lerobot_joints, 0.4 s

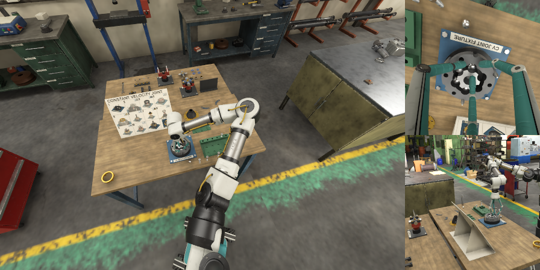R joints 41 117 -50 133 99 -68 7, 311 -530 77, 0 0 -100, 97 25 0, 31, tips 0 -22 199, 19 11 199, -19 11 199. Torso joints 314. Base. Head -76 56. Camera 46 -80 987, 14 -54 -83, -97 -24 0
{"j1.pos": 40.7, "j2.pos": 117.1, "j3.pos": -50.5, "j4.pos": 132.5, "j5.pos": 99.3, "j6.pos": -68.3, "j7.pos": 7.1, "grip.pos": 18, "thumb_x.pos": 0.0, "thumb_y.pos": -22.0, "thumb_z.pos": 199.1, "index_x.pos": 18.9, "index_y.pos": 11.0, "index_z.pos": 199.3, "middle_x.pos": -19.1, "middle_y.pos": 11.0, "middle_z.pos": 199.3, "t1.pos": 314.0, "forward.pos": 0.0, "left.pos": 0.0, "turn_left.pos": 0.0, "pan.pos": -75.9, "tilt.pos": 56.0}

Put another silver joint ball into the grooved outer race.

{"j1.pos": 42.0, "j2.pos": 118.9, "j3.pos": -48.8, "j4.pos": 132.2, "j5.pos": 102.5, "j6.pos": -70.3, "j7.pos": 5.2, "grip.pos": 22, "thumb_x.pos": 0.0, "thumb_y.pos": -25.9, "thumb_z.pos": 199.2, "index_x.pos": 22.2, "index_y.pos": 13.3, "index_z.pos": 199.6, "middle_x.pos": -23.1, "middle_y.pos": 13.5, "middle_z.pos": 199.5, "t1.pos": 314.0, "forward.pos": 0.1, "left.pos": 0.0, "turn_left.pos": 0.0, "pan.pos": -75.9, "tilt.pos": 56.0}
